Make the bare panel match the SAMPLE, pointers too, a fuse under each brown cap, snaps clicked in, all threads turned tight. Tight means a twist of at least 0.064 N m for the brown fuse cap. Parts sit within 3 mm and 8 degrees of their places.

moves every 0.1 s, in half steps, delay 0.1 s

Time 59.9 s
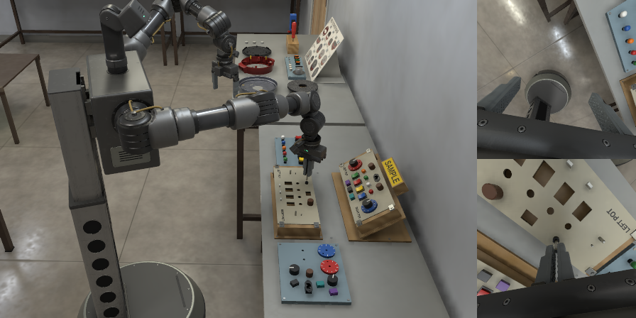C533 R566748600500600500421500561005e519661563 L488706689500600500571500430110e439614720

R500510500
R500508500
R498508501
R500510500
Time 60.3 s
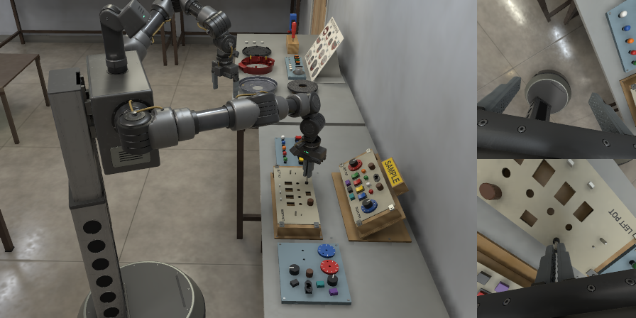C533 R566750600500600500421500561005e519662564 L488706689500600500571500430110e439614720

R500512500
R500512500
R500512500
R500512500
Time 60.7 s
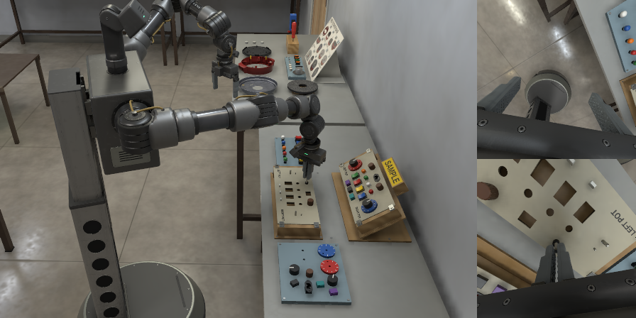C533 R566752600500600500421500561005e519664564 L488706689500600500571500430110e439614720

R499512498
R499512498
R500512500
R500510500
